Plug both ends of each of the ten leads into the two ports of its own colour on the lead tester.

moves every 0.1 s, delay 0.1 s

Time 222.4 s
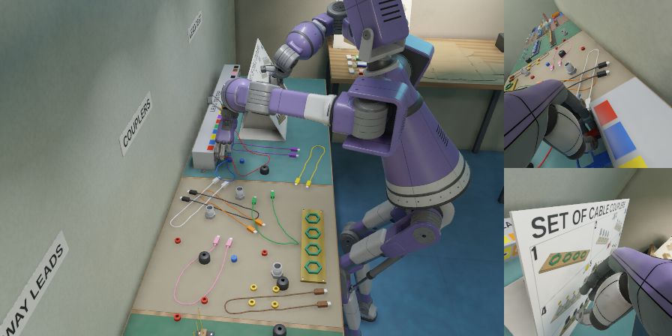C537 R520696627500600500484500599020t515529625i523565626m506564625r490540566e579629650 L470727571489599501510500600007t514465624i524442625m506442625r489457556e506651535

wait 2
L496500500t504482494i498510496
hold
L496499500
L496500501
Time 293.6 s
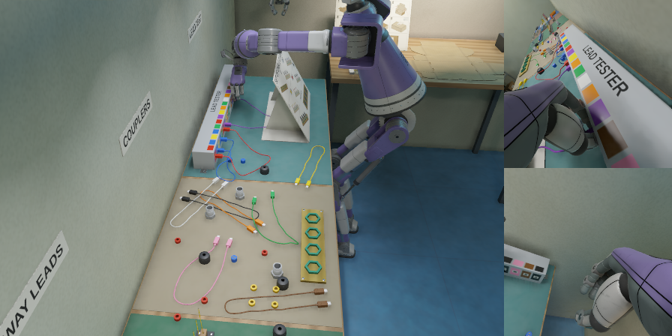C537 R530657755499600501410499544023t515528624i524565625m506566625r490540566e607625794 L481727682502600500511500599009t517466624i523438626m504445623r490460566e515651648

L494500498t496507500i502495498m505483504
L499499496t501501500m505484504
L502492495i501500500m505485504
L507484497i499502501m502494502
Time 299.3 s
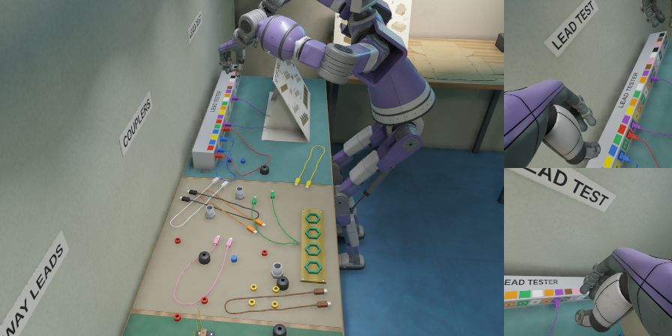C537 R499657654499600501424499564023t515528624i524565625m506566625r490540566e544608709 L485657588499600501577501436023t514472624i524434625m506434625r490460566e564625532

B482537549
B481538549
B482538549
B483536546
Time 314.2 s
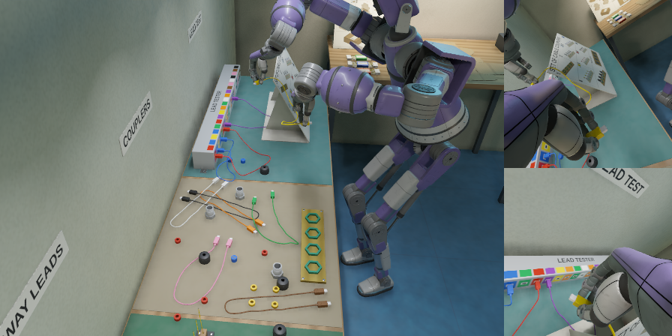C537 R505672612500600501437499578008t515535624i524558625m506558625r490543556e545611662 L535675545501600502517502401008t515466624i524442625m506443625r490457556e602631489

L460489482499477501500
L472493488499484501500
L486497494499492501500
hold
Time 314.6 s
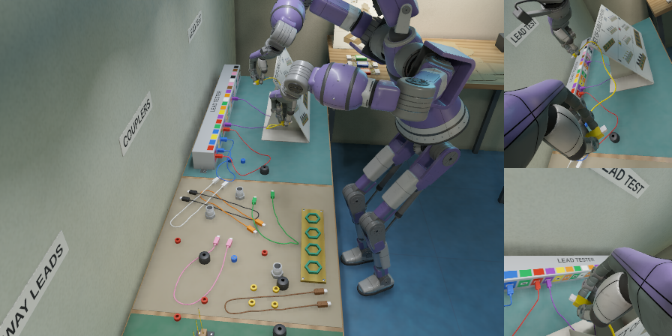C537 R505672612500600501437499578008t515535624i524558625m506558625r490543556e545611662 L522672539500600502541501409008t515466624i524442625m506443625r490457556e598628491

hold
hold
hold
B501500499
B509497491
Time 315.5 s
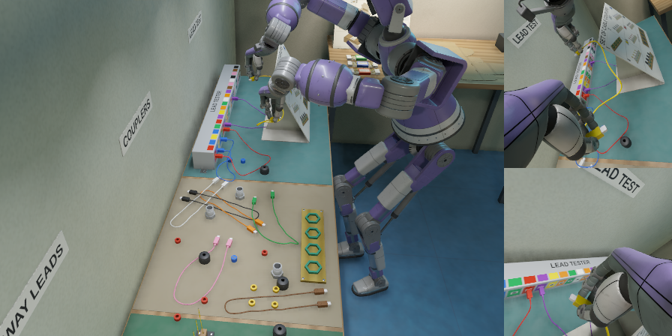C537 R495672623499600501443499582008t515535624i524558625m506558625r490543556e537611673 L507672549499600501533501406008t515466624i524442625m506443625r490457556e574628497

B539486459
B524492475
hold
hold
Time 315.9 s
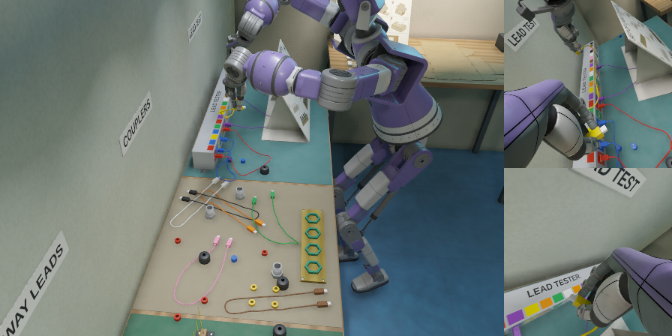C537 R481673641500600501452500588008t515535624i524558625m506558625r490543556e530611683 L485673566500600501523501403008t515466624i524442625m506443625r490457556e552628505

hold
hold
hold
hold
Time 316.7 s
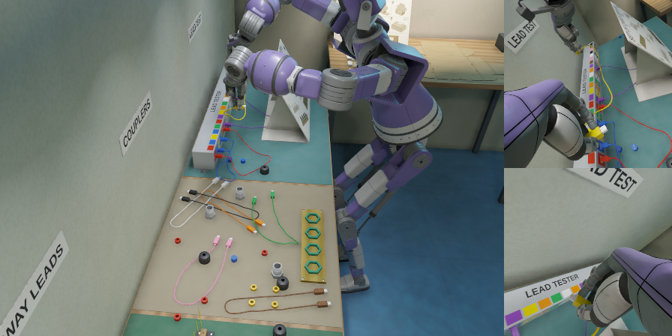C537 R482672640500600501451499587008t515535624i524558625m506558625r490543556e531611682 L487672565500600501524501403008t515466624i524442625m506443625r490457556e554628504

R500510499500504500500t502514496i499492497m499492497 L499502500500495500500t500486495i498507497m500507497
R500521498500509500500t502517494i498490496m499491496 L499505499500488500500t501483494i498508497m500508496
R499539496500516500500 L497510498500479500500m500509496
R498551494500522500500t502519494r500501499 L496514497500472500500t502483494i499508497
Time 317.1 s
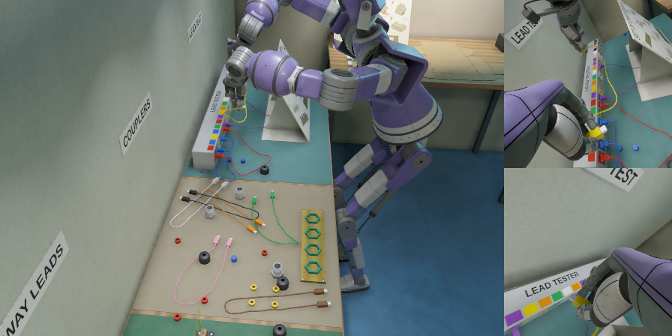C537 R482678639500600501459499591008t515534624i524557625m506557625r490543556e527616679 L487673565500600501535501406008t514466623i523443625m506443625r490457556e556628503

R498560493500525500500m500491496e482535473 L496516497500468500500e514491492
R499562494500526500500e485538472 L496516498500466500500e509491496
R499558495500523500500e488538476 L496515498501467500500e506488499
R499556496500520500500e491539478 L496516498501466500500
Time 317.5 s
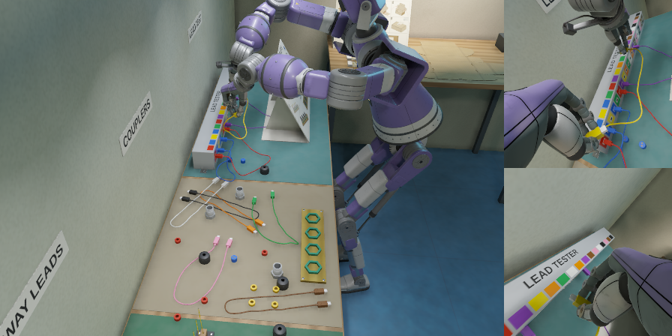C537 R482702637501600501493499600008t515535624i523557625m506557625r490544555e521631668 L485680564500600500572500431008t515465624i524443625m507443625r490457556e560625500

R499546497500513501500 L496515498500466501500
R500539498 L496515498500465501500
R499532500500502500500 L495515498500466500500e488505507
R499528500 L495516497500465500500e484507510
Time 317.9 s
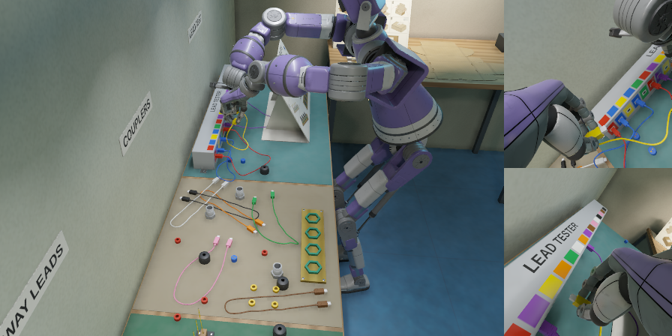C537 R481721636500600501509499600008t515535624i523557625m506557625r490544555e519643663 L483686563499600501596501471008t515465624i524443625m507443625r490457556e558622503

R497517500 L495517497500465500500
R497507500 L495516498500465500500
R497500500 L496516498500465500500
L496516498500466501500
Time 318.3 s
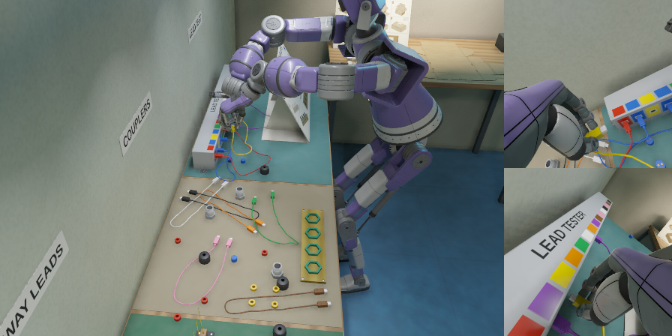C537 R480727636501600501510499600008t515535624i523557625m506557625r490544555e519646661 L481693562499600500598501520008t515465624i524443625m507443625r490457556e549624510

L496516498500467501500e477504525
R500500500 L495515498500468500500e478503526
L497512498500475500500
L498507499500483500500
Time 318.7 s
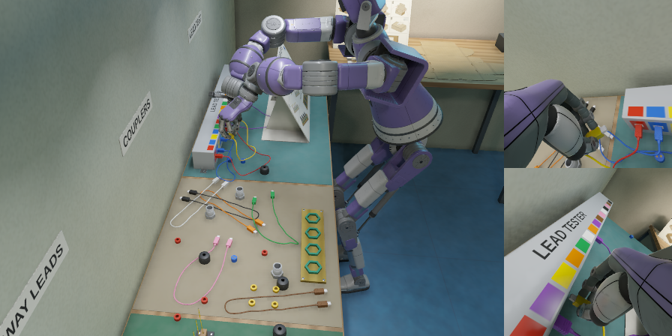C537 R480726636501600501510499600008t515535624i523557625m506557625r490544555e520646661 L480699561499600500579501561008t515465624i524443625m507443625r490457556e541626519

L499504499
L500501500500497500500
hold
L500500500
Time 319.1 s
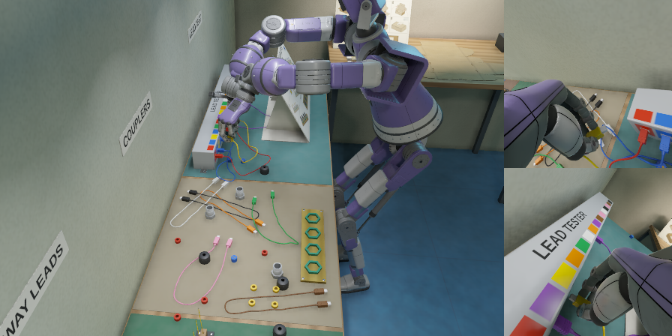C537 R480727636501600501510499600008t515535624i523557625m506557625r490544555e520646661 L479701560499600500572501570008t515465624i524443625m507443625r490457556e540627521

hold
R499500500
R498500500499501501500
R496500500
R494499501499502501500
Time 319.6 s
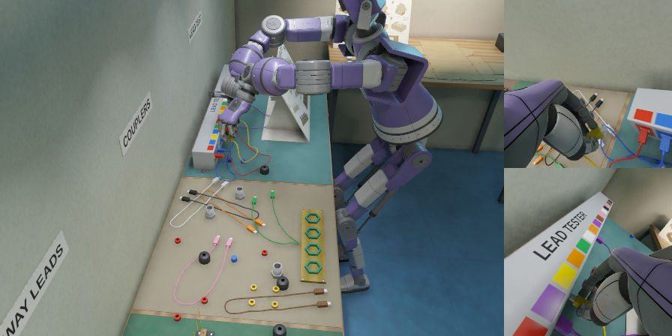C537 R479727636500600500511500599008t515535624i523557625m506557625r490544555e520646661 L479701560499600500572501570008t515465624i524443625m507443625r490457556e540627521

R494500501
R494500501500501501500
R496501500501500505500
R497502500501500509500
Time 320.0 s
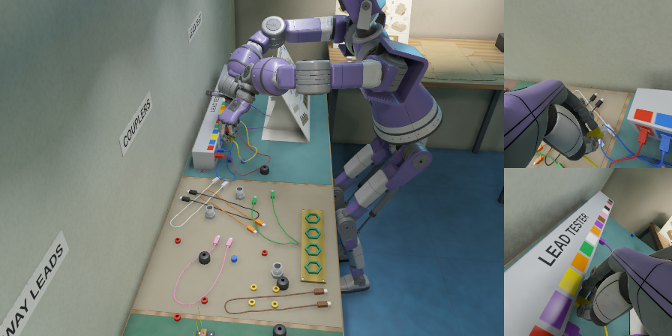C537 R477727636497600500512500599008t515535624i523557625m506558625r490544555e520646660 L479701560499600500572501570008t515465624i524443625m507443625r490457556e540627521

R497502501501500509500
R497502501500500506500
R497501500500500503500 Lt503482494
R497500500500500502500
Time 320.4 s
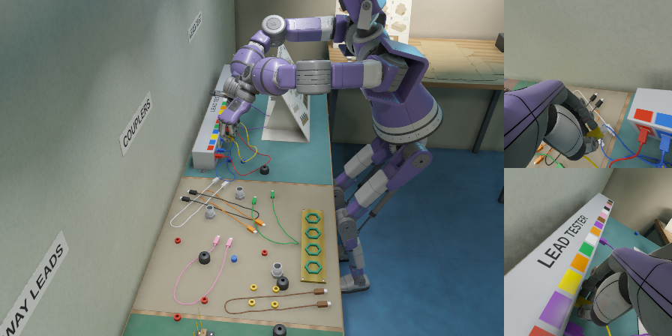C537 R477727636489599501512501599008t514535624i523557625m506558625r490544555e520646662 L479701560499600500572501570008t515465624i524443625m507443625r490457556e540627520

hold
hold
R496500501500500499500t504522491i499490497m499489495
R494499501500500497500t505526489i498488496m499487494
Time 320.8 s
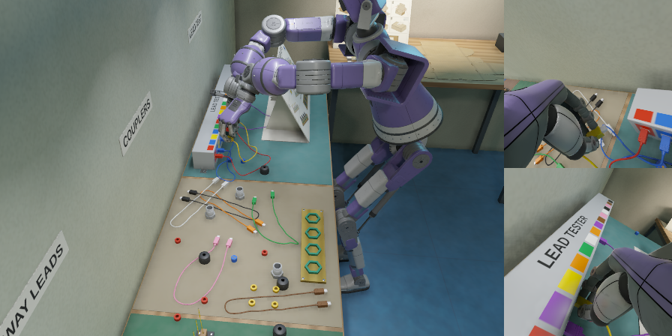C537 R476727636489599501512500599008t514535624i523557625m506558625r490544555e520646662 L479701560499600500572501570008t515465624i524442625m507443625r490457556e540627520

R491499501500500494500t505527488m499487493
R489499501499500493500i498488495
R489499501499500494500m499486493
R490499501499500496500
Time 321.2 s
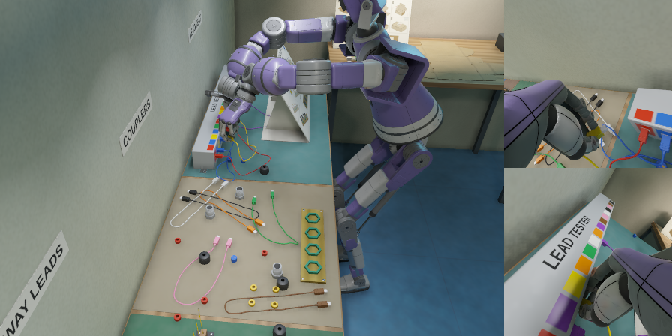C537 R475727636498600500513500599007t513535624i523557625m506558625r490544555e520648659 L480701560499600500572501570008t515465624i524442625m507443625r490457556e540627521

Rt505527488i498486494m499487493
hold
R491500502
hold
Rt504520492i499489496m500490496
R492500502t501507498i500496499m500497499
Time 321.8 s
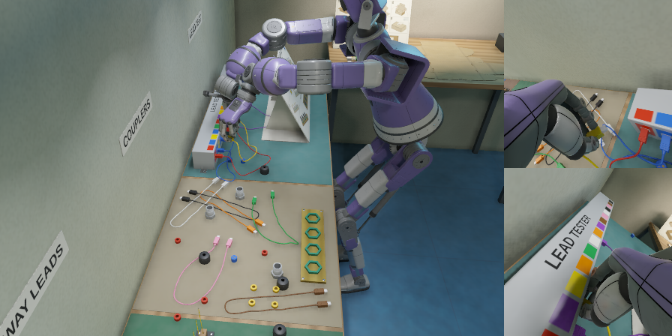C537 R475726636500600500513500599007t513536624i522557625m505558625r490544555e520648658 L480701560498600500572501570008t515465624i524442625m507443625r490457556e540627520

R494500502t500499500i500501500m500501500
R497500502t500499500i500501500m500501500
R501500501t501499500i500502500m500502500
R506501501500498499500t501498500i500503500m500502500
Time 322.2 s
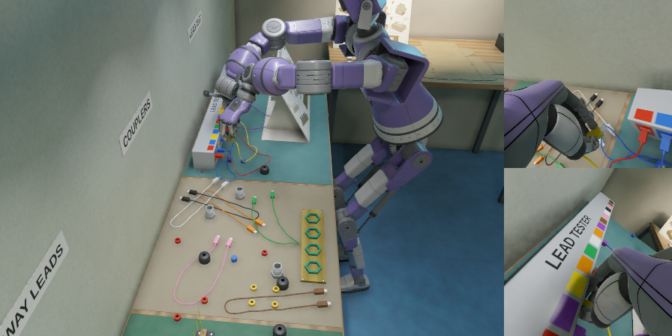C537 R475726636499600500513500599011t512533624i522558626m505560625r490544555e519648659 L479701560499600500572501570008t515465624i524442625m507443625r490457556e540627520

R509503500t501496500i501506500m500505500r500499502
R508503499t501496500m501503500r500498506
R505501499t502498500i501503500m501502500r500497506
R503500500i501501500m501501500r500498507
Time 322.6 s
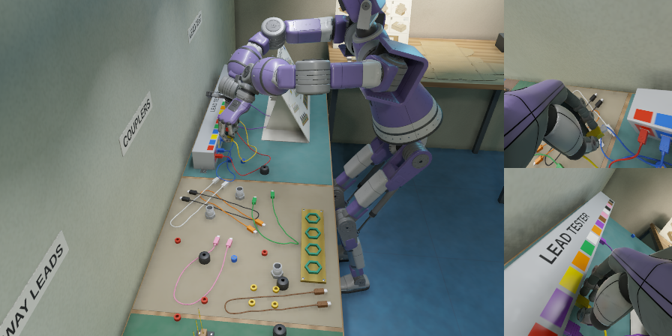C537 R478727636500600500511500599019t513529624i523564626m505564625r490542559e520648661 L479701560499600500572501570008t515465624i524442625m507443625r490457556e540627520

R501500500r500499505
Rr500500504
hold
Rt504506501i498494500m498494501
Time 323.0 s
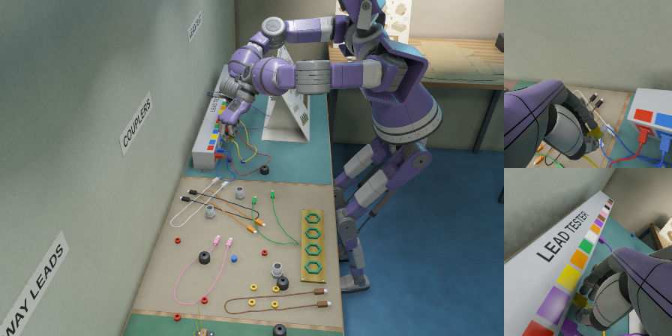C537 R478727636500600500511500599020t515529624i523564626m506564625r490540565e520647661 L479701560499600500572501570008t515465624i524442625m507443625r490457556e540627520

Rt504508501i498495500m498491497
Ri498495500m499490496
Rt502506500i499495500m500489495
Rt502507499i499494500m500492497
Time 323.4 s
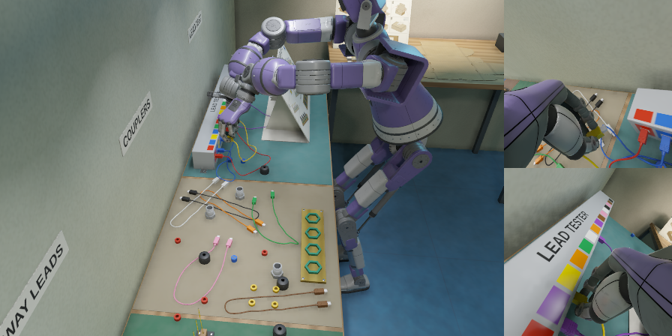C537 R478727636500600500511500599007t518535626i521560626m504555622r490541566e520647661 L479701560499600500572501570008t515465624i524442625m507443625r490457556e540627520

Rt503509497i499494499
Rt502509497i499491497
Rt502508497
Rt502510496
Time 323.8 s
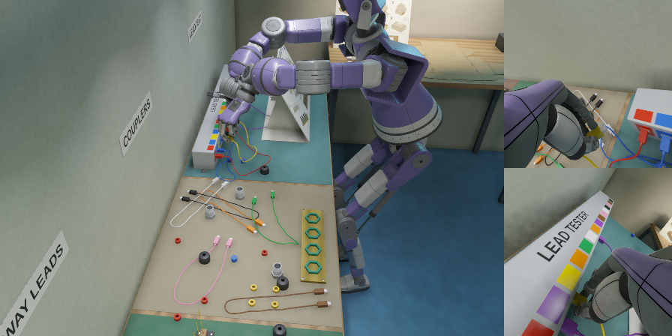C537 R478727636500600500511500599005t519534626i521557626m504551622r490541566e520647661 L479701560499600500572501570008t515465624i524442625m507443625r490457556e540627520

Rt502513496
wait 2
R499500500
R498500500
R495500500500499500500
R492499501
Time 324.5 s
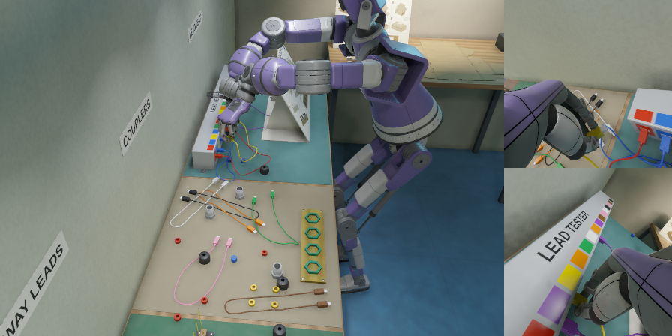C537 R478727636500600500511500599005t518534625i520557626m504551621r490541566e520648660 L479701560499600500572501570008t515465624i524442625m507443625r490457556e540627520

R490499501
R488499501
R488500501
R487499502t503504499m501496498
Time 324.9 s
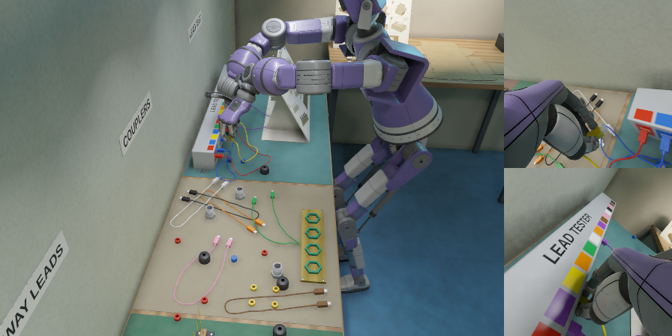C537 R476727636501600500510500599005t517535625i520558626m504551622r490541566e520649659 L480701560499600500572501570008t515465624i524442625m507443625r490457556e540627521

R486500502t505506499m501493496
R486500502t506509498m501496497
Rt507512498m501496498
Rt506515496
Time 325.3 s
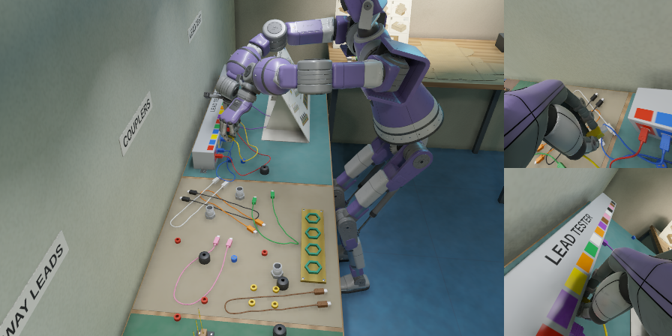C537 R476727636502600500510500599005t519535626i520558626m504552622r490541566e520649658 L480700560498600500572501570008t515465624i524442625m507443625r490457556e540627521

R486499502t505517495
hold
Rt495500498i502498498m503506503
R488500502t494493498i504505498m502513504 Lt501483494i498507498
R490500503t494491498i504506498m503516504
R494500503i503505498m503517504
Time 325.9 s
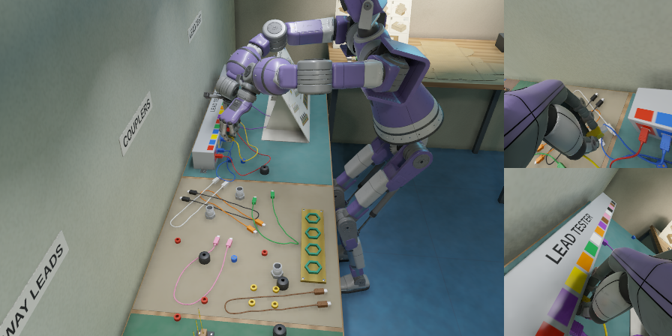C537 R476727635502600500510500599011t515533624i523562625m504555623r490541566e520649658 L480700560498600500572501570008t515465624i523442625m507443625r490457556e540627520

R500499504t500497500i502503499m503517504
R503492503t501500501m504516504
R508485501i500501500m502505501
R509476499m500494499
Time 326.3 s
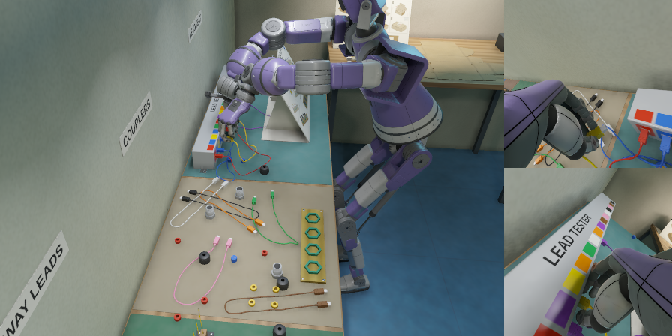C537 R477725636500600500510500599026t514528624i526566624m508573627r490541566e519646662 L479701561499600500572501570008t515465624i523442625m507443625r490457556e540627521

R509475499i498498501m498492499
R506479499e500484505
R503487500
R501493499
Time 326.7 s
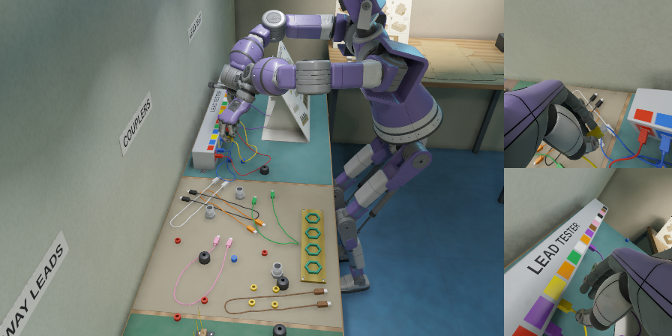C537 R480716636500600500510500599021t515529625i524565625m506565626r490541566e520640664 L479701560499600500572501570008t515465624i523442625m507443625r490457556e540627520

Rm500499500
hold
hold
R503497506500499500500
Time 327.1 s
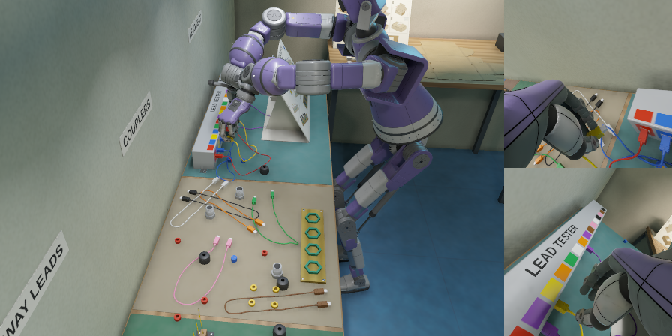C537 R480715635500600500510500599020t515529625i524564625m506564626r490541566e520640664 L479701560499600500572501570008t515465624i523442625m507443625r490457556e540627520

R506493512500497500500 L500501501
R510485523500494500500 L500502507500496500500
R514479531500492500500 L499505515500490500500
R517475538500490500500 L497511527500482500500e478508537
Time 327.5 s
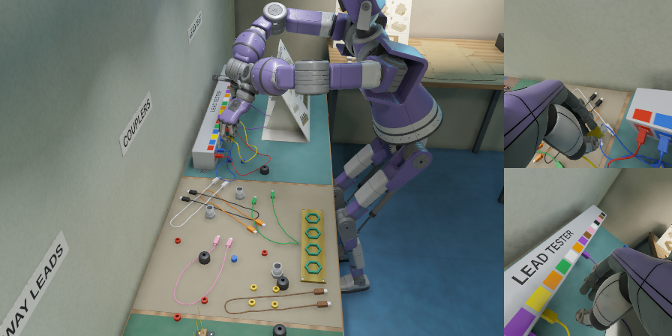C537 R484709643500600500503500600020t515529625i524564625m506564626r490541566e522634675 L479702563499600500567501574008t515465624i523442625m507443625r490457556e538628524

R517475540500490499500 L495515537499475500500e473513552
R517474539501490499500e521477542 L495518544499470500500e473519563
R516477535501491499500 L496519544500469500500e479525562
R512481526501493500500 L496521540500472500500e486527559
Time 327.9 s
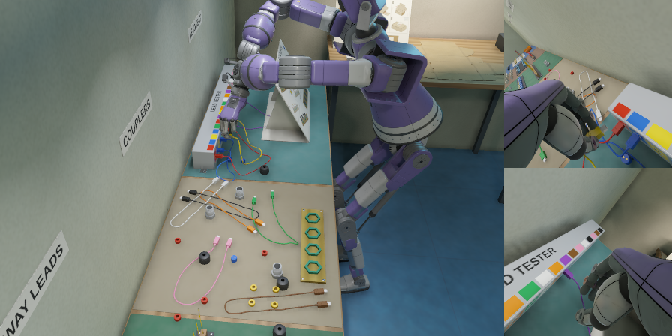C537 R491699659500600500488499599020t515529625i524564625m506564626r490541566e530625693 L477708579499600499534501594008t515465624i523442625m507443625r490457556e528635547

R509490517500496499500 L497527533500477500500
R504495508500498499500 L497529521500486501500
R501498503 L498529509500493501500
L498526501
